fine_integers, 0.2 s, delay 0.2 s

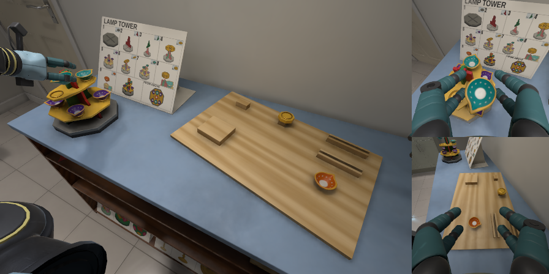R 544 -203 1038, 21 79 -57, 97 -26 0, 64, tips 19 -40 131, 19 40 131, -19 40 131, -19 -40 131. L 419 661 1019, 79 24 -57, 29 -96 1, 47, tips 19 31 131, 19 -31 131, -19 -31 131, -19 32 131. Base. Head 27 45. Camera 125 38 1295, 63 32 -71, 45 -89 0
54408,-20322,103757,-18861,-14432,-9826,6409,1856,-4027,13071,1857,4002,13095,-1857,3990,13121,-1857,-3987,13128,41885,66064,101935,-26436,-4027,-13834,4662,1857,3146,13131,1857,-3136,13097,-1857,-3134,13109,-1857,3198,13072,0,0,0,4700,7858

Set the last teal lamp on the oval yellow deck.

54407,-20304,103756,-18861,-14426,-9824,6463,1856,-4043,13072,1857,4051,13088,-1857,4069,13114,-1857,-4064,13121,40130,72285,99512,-25827,-5166,-13459,4704,1857,3144,13135,1857,-3238,13120,-1857,-2943,13126,-1857,2798,13072,-6,9,-2,4680,7858
